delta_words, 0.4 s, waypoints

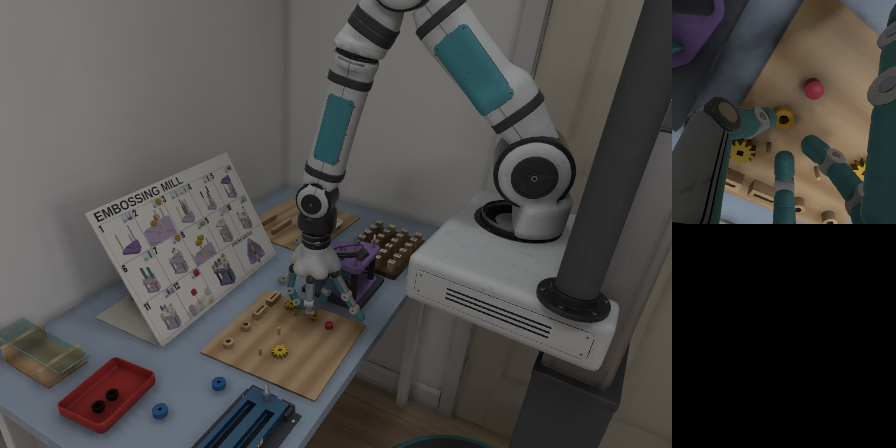R -15 632 835, 0 100 0, -72 0 -69, 30, tips 0 -23 147, 105 -34 136, 14 19 147, -13 19 147, -111 -36 131. Base. Camera 686, 2 46 89, 100 -5 0

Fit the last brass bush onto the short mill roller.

R right 1 down 30 away 1 open 1t500500500i505499496m500500500r500500500l497499497 B500500500
